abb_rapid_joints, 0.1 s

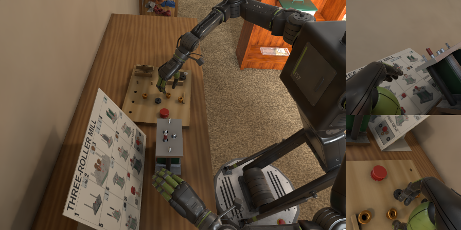R joints 78 64 -95 103 68 -41 22, 513 -271 78, 0 -1 -100, 90 43 0, 37, tips 15 21 124, 24 73 126, 6 73 125, -10 40 66, -21 39 60. L joints 27 40 -26 73 138 -46 -89, 581 206 107, 44 -67 -60, -42 44 -80, 96, tips 15 12 123, 21 -106 124, 4 -106 125, -13 -107 122, -28 -104 102. Torso joints 441. Base. Camera 668 555 839, -14 -65 -74, -99 16 5
T_ROB_R: MoveAbsJ [78.2,64.2,-94.7,103.0,67.6,-41.1,22.0], vmax, fine, tool0;
T_ROB_R: g_MoveTo 36.5;
T_ROB_R: Set_thumb [15.1,21.4,124.0];
T_ROB_R: Set_index [23.5,73.1,125.7];
T_ROB_R: Set_middle [6.5,72.8,125.4];
T_ROB_R: Set_ring [-9.6,40.5,66.2];
T_ROB_R: Set_little [-21.4,39.3,59.6];
T_ROB_L: MoveAbsJ [27.4,39.7,-25.7,72.8,138.1,-45.6,-88.5], vmax, fine, tool0;
T_ROB_L: g_MoveTo 96.0;
T_ROB_L: Set_thumb [15.0,12.0,123.1];
T_ROB_L: Set_index [21.1,-105.7,124.2];
T_ROB_L: Set_middle [4.0,-106.2,125.3];
T_ROB_L: Set_ring [-12.5,-106.9,121.5];
T_ROB_L: Set_little [-28.1,-104.4,102.2];
Set_torso [441.0];
Set_base [0.0,0.0,0.0];

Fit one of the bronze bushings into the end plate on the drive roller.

T_ROB_R: MoveAbsJ [77.6,64.0,-94.8,102.7,67.0,-40.5,22.3], vmax, fine, tool0;
T_ROB_R: g_MoveTo 36.8;
T_ROB_R: Set_thumb [15.2,21.1,124.0];
T_ROB_R: Set_index [23.5,73.0,125.8];
T_ROB_R: Set_middle [6.5,73.0,125.4];
T_ROB_R: Set_ring [-10.1,40.5,66.1];
T_ROB_R: Set_little [-20.9,39.3,58.7];
T_ROB_L: Set_thumb [15.0,11.9,123.1];
T_ROB_L: Set_index [21.1,-105.6,124.2];
Set_base [0.0,0.1,0.0];
